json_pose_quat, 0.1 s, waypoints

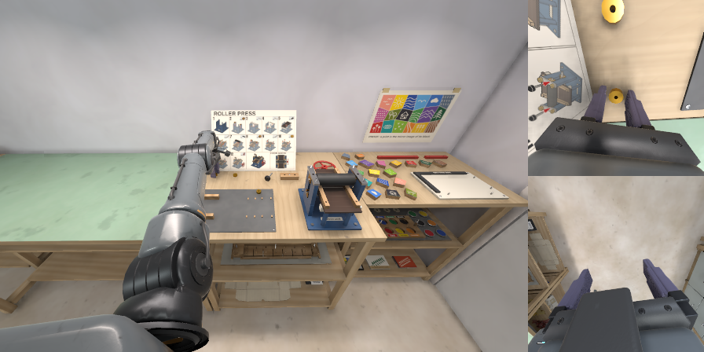R 420 -330 260, 0 0 -100, 0 -100 0, 94. L -1 937 12, 0 0 -100, -37 -93 0, 35. Base. Head 83 36. Camera 171 87 602, 10 80 -59, 99 -12 0
{"right": {"position": [0.420, -0.330, 0.260], "rotation": [0.000, 1.000, 0.000, 0.000], "gripper": 0.094}, "left": {"position": [-0.001, 0.937, 0.012], "rotation": [0.001, -0.982, 0.187, 0.002], "gripper": 0.035}, "base": [0.000, 0.000, 0.000], "head": [1.449, 0.636]}

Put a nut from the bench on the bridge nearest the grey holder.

{"left": {"rotation": [0.002, -0.982, 0.187, 0.002], "gripper": 0.000}, "head": [1.448, 0.637]}
